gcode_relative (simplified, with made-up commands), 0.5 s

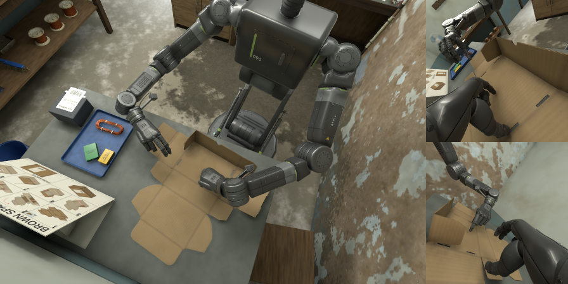R 529 -181 91, 19 57 -80, 26 76 60, 60, tips 15 9 124, 24 84 125, 6 84 125, -10 41 66, -21 39 60. L 521 40 16, 2 -2 -100, 18 98 -1, 53, tips 13 1 124, 12 -91 125, 6 -44 67, -10 -41 60, -22 -40 54. Base. Camera 724 132 900, -37 -19 -91, -53 85 4

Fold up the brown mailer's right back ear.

T1 G91 G1 X61.8 Y-8.1 Z-45.7 A-0.2 B0.1 C-2.3 S60.0
T2 G91 G1 X0.7 Y0.3 Z-0.5 A0.0 B0.0 C0.0 S38.2
